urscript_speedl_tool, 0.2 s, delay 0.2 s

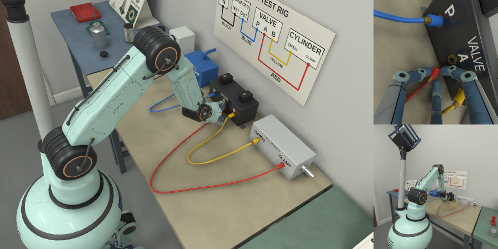R 168 905 920, 48 65 59, 88 -33 -34, 23, tips 0 -19 146, 17 10 147, -16 12 146. Base. Camera 924, 2 73 68, 100 -2 0

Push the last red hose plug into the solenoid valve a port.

speedl(in_tool([0.000, 0.000, 0.000, 0.00, 0.00, 0.00]), a=5)
rq_move(255)
set_thumb([0.000, 0.000, 0.000])
set_index([0.000, 0.000, 0.000])
set_middle([0.005, -0.001, -0.002])
set_base([0.000, 0.000, 0.00])
